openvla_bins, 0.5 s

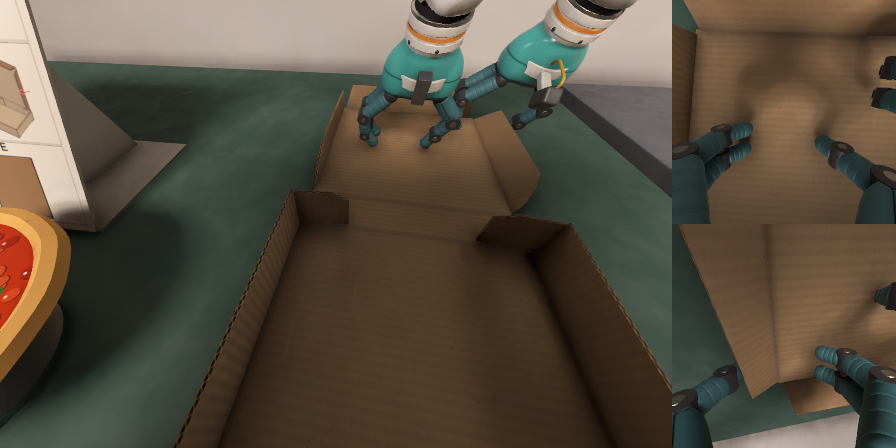R 249 -172 399, -7 31 95, -98 -20 0, 66, tips 0 -43 140, 12 40 142, -12 40 142. L 105 -139 381, 3 37 93, 98 16 -9, 65, tips 0 41 140, 12 -40 142, -12 -42 140. Base. Head 0 50. Camera 218, 0 -64 -76

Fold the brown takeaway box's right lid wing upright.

122 124 129 127 138 123 127 128 129 128 128 128 128 128 128 128 128 128 128 128 128 128 129 128 128 129 128 128 128 128 129 129 128 128 128 128 128
